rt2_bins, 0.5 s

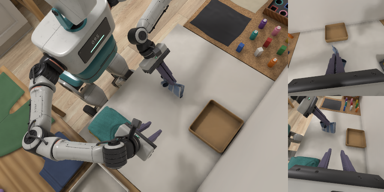R 553 -200 214, 7 57 -82, 99 -14 -1, 39. L 503 36 138, 64 -9 -77, -14 -99 0, 4. Base. Camera 692 -330 1065, -26 25 -93, 85 52 -10

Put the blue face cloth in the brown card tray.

0 128 128 128 128 128 128 177 153 125 152 127 126 128 251 128 128 128
